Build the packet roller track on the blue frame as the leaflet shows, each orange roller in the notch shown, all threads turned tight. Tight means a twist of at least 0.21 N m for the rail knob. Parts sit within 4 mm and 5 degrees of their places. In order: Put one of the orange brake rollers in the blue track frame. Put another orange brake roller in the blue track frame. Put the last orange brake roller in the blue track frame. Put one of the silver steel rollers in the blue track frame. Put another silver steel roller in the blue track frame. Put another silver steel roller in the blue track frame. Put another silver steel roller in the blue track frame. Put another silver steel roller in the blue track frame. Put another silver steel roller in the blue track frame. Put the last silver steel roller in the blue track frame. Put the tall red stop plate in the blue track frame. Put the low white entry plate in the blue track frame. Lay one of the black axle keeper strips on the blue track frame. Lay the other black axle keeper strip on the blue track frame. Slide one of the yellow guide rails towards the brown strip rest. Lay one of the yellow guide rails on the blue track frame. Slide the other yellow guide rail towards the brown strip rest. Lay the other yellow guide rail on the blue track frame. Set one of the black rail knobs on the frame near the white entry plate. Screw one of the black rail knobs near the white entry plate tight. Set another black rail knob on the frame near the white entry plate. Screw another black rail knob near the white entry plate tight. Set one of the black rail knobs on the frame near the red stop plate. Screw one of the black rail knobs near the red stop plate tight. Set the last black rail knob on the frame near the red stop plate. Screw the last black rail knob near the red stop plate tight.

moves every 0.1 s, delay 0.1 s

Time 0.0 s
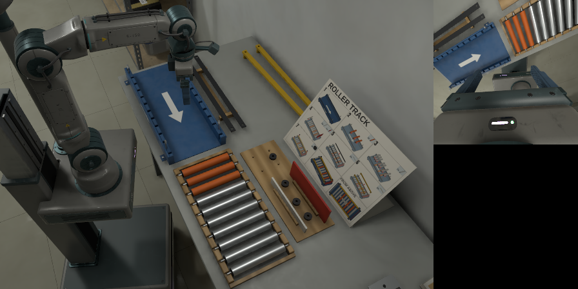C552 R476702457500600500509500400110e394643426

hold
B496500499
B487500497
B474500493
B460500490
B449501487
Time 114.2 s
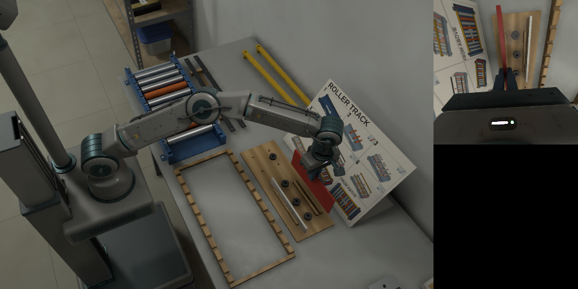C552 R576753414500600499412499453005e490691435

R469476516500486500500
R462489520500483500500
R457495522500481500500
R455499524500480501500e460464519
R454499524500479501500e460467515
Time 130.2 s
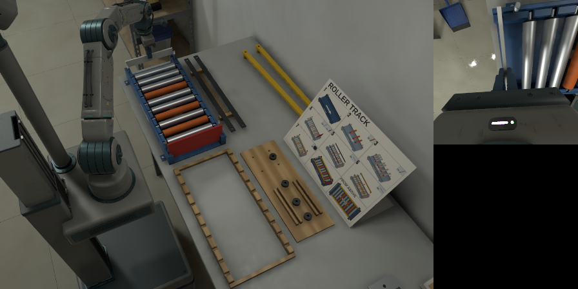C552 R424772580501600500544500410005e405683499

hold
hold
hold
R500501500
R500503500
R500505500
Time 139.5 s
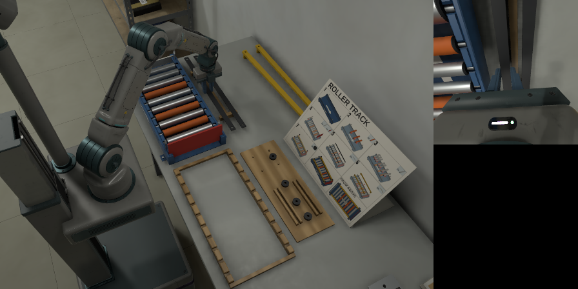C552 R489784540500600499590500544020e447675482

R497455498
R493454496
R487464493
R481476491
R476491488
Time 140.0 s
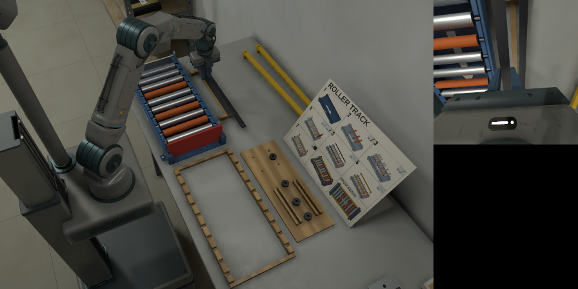C552 R486764539500600500590500543020e441666474

R475501488
R481509490
R489511495
R496508498
R499505499
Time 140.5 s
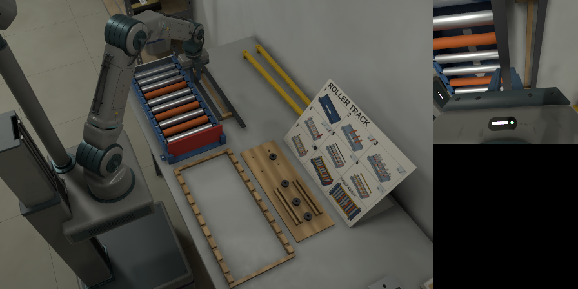C552 R476764534500600500590500543020e436661470

hold
hold
R500499500
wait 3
R500503500
R500507500
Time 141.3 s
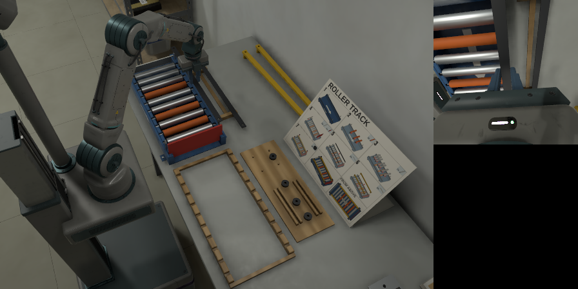C552 R476765534500600499590500543020e436661470

R500509500
R500507500
R500504499
R500502499
hold
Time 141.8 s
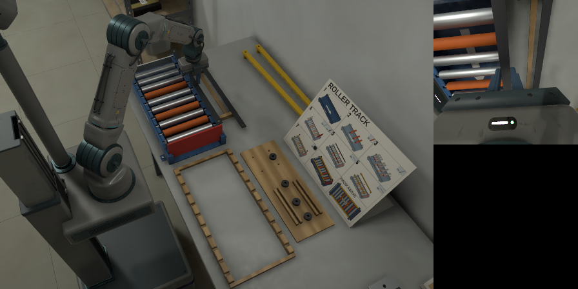C552 R476769534500600499590500544020e437662471

hold
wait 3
R500506500
R500513500
R500519500
R500520500
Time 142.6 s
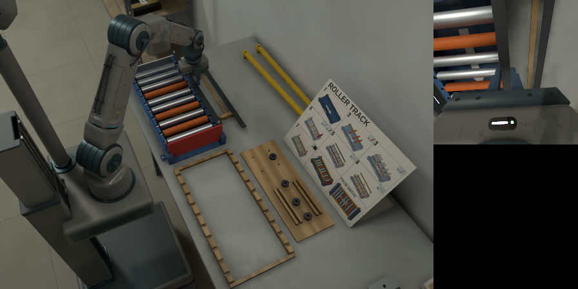C552 R476771534500600499590500544020e437663472

R500517500
R500512500e499505506
R500506500
hold
hold
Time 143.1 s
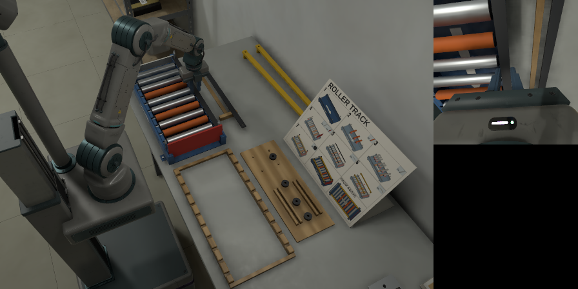C552 R476779534500600499590500544020e438666475

hold
R500499500500500500510
R500499500500499500507
hold
R500500500500500500500
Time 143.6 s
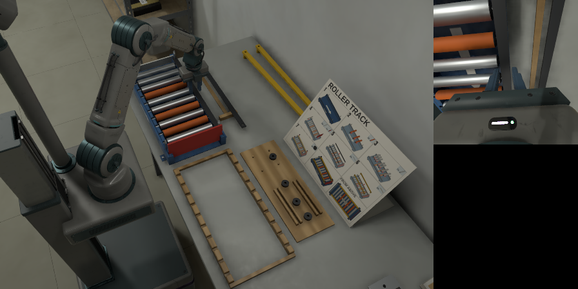C552 R476779534500600499590500544027e438666475

R500496500
R500489500
R501477499
R502466498
R508463495
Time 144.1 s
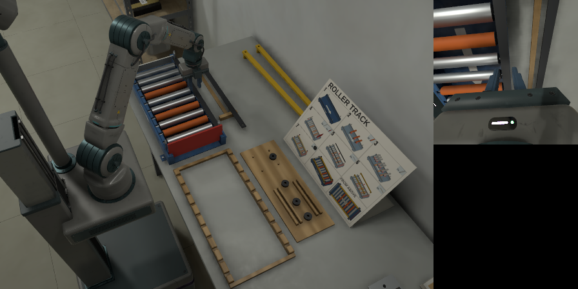C552 R476773534500600499590500544027e437664474

R516468490
R527479484
R537489478
R544496473500500500503
R548499471
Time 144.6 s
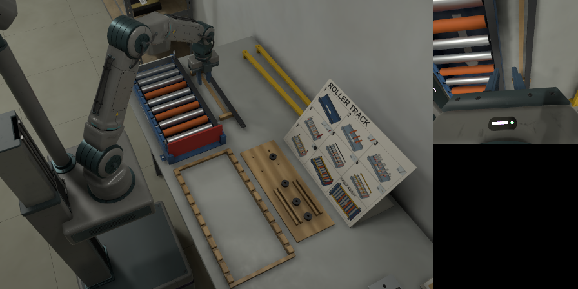C552 R488761526500600499590500544027e439660466

R548500471
R548500471
R545502473
R538505477
R527509484500500500503
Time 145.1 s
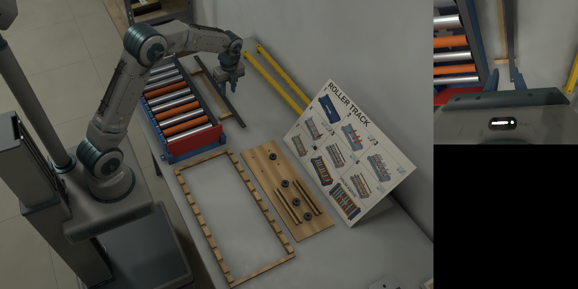C552 R512761512500600500590501544030e450663462

R515512491
R506512496
R502507499
hold
R500501499
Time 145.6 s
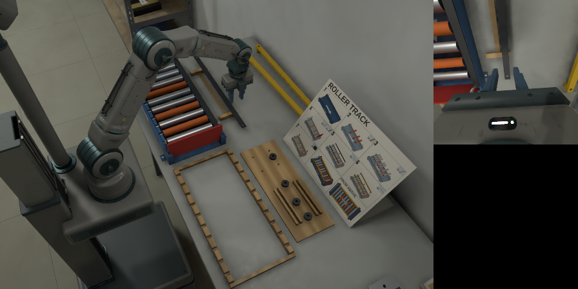C552 R518766508500600500590501544033e455666462

hold
hold
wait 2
R497501507
R493502515e495503511
R487504527e494505517
